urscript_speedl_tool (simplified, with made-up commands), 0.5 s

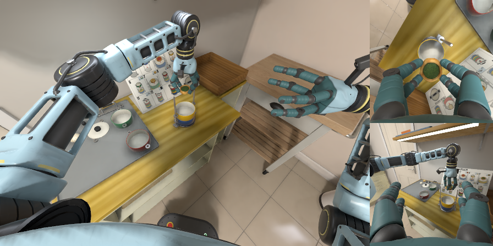R 228 211 272, -95 7 32, 32 3 95, 112, tips 19 -66 131, 19 66 131, -19 66 131, -19 -66 131. L 0 360 474, 0 100 0, -98 0 19, 31, tips 18 24 131, 19 -23 131, -19 -26 131, -19 25 131. Base. Camera 565, 0 78 62, 100 0 0

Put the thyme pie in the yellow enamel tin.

right: speedl(in_tool([0.000, 0.000, 0.001, 0.00, 0.00, 0.00]), a=5)
right: rq_move(0)
right: set_thumb([0.000, 0.000, 0.000])
right: set_index([0.000, 0.000, 0.000])
right: set_middle([0.000, 0.000, 0.000])
right: set_ring([0.000, 0.000, 0.000])
left: speedl(in_tool([0.000, 0.000, 0.178, 0.02, 0.00, 0.00]), a=5)
left: rq_move(188)
left: set_thumb([0.000, 0.000, 0.000])
left: set_index([0.000, 0.000, 0.000])
left: set_middle([0.000, 0.000, 0.000])
left: set_ring([0.000, 0.000, 0.000])
set_base([0.000, 0.000, 0.000])
